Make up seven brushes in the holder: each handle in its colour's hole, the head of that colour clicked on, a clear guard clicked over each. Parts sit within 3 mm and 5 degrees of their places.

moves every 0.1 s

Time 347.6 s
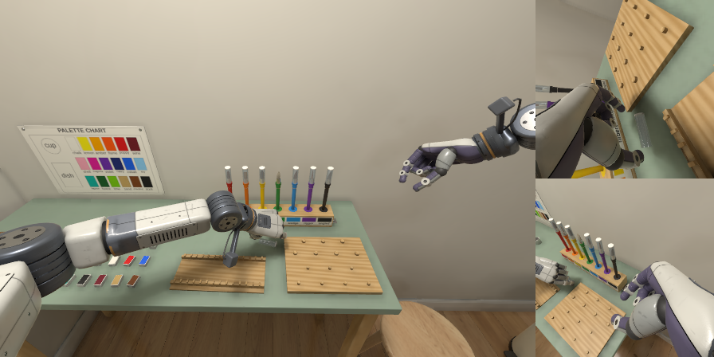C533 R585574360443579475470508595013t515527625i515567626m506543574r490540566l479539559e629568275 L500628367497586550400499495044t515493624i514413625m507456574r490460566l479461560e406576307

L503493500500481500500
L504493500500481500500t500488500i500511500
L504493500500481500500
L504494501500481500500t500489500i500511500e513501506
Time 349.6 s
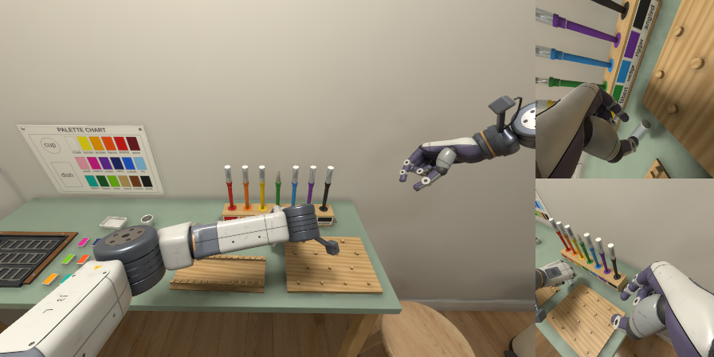C533 R585573360443579475470508595013t515527625i515567626m506543574r490540566l479539559e629568275 L505627367453587515469500405015t515474624i515433626m507456574r490460566l479461560e440584314

hold
L500505501500499501500
L501511501
L501515501500499501500
L501515501500499501500
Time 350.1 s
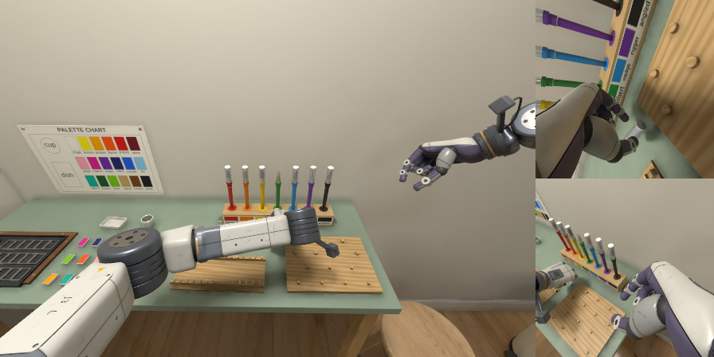C533 R585573360443579475470508595013t515527625i515567626m506543574r490540566l479539559e629568275 L505631368452586515470500404015t515474624i515433626m507456574r490460566l479461560e441585313

L501512500500498501500
L501509500500498501500t500495500i500506500
L500506500
Li501507500
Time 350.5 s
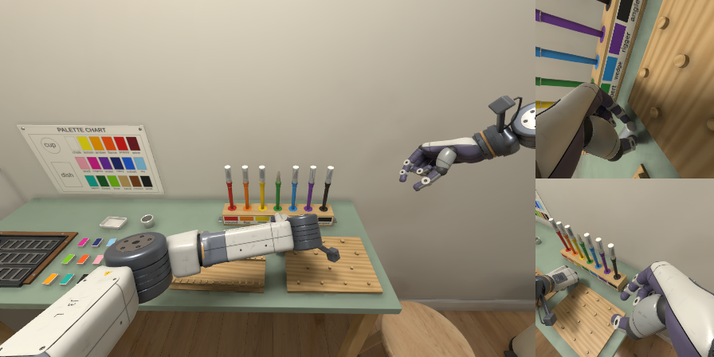C533 R585573360443579475470508595013t515527625i515567626m506543574r490540566l479539559e629568275 L506635368450586514473499404009t515471624i515437626m507456574r490460566l479461560e443587313

Lt500496500i501507500
Lt500496500i501507500
Lt500498499i501505498
L500500500t500493498i501508497m500501499r500499498l500500499
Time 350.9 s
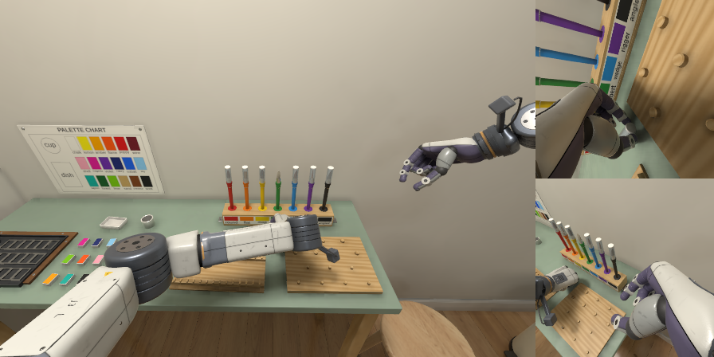C533 R585573360443579475470508595013t515527625i515567626m506543574r490540566l479539559e629568275 L506635368450586514473500404006t515470625i516441627m507456574r490460566l479461560e443587313

L499493500501499498500t501490497i502510496m500500497r500500497l501500497
L499485501503497496500t501493498i501505498r500500497
L499479501505493493500t501494499i501504499m500500497r500500497l501500497
L500477501506490489500m500500497r500500497
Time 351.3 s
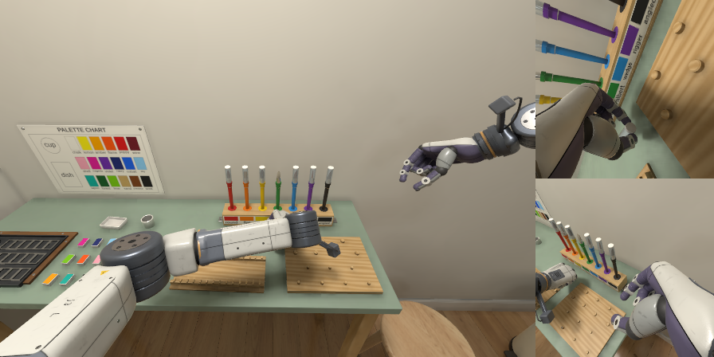C533 R585573360443579475470508595013t515527625i515567626m506543574r490540566l479539559e629568275 L505630368454588515477505403006t515469624i516441626m507456571r490460562l479461556e442587313

L499477502507489487500m500500497r500499498l500499498e492496501
L499477502508489486500t500495499i500506498m500500497
L498477503509488486500
L499478503508488486500
